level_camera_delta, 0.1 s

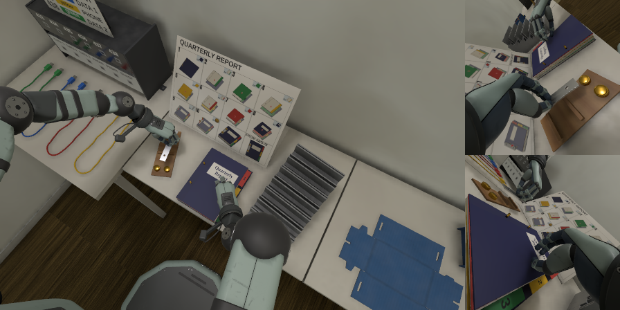R -50 798 245, -9 89 45, -15 -46 88, 15, tips 13 27 103, 20 55 106, 5 55 105, -8 33 56. L -232 775 404, -1 100 -1, -98 0 18, 3, tips 13 -32 103, 19 -42 102, 7 -52 107, -9 -35 48. Base. Camera 841, -2 91 42, 100 2 0

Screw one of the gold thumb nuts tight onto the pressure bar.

R501512497499500499532t496468501i500500500m500500500r500500500 L530494473500513500497t502485494i500500500m498513493r500500500 B500500500
